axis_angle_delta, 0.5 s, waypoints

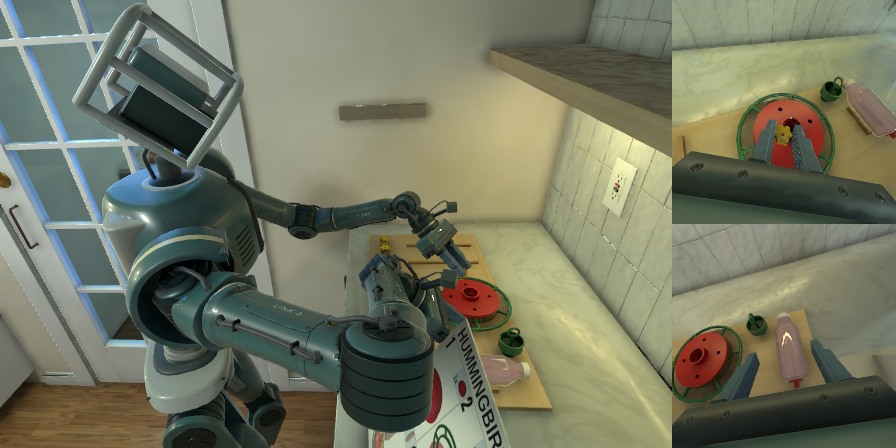R 487 -267 135, 69 -26 -68, -37 -93 -1, 72. L 628 -58 106, 44 -64 -63, -82 -57 0, 24. Base. Camera 134 -697 687, 23 83 -50, 95 -30 -6

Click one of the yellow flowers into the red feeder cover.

right position: 0.0 0.0 0.0
left position: 4.5 -5.5 -1.8; rotation: -0.66 -0.03 0.75 0.6; gripper: 1.3
base: 0.0 0.0 0.0
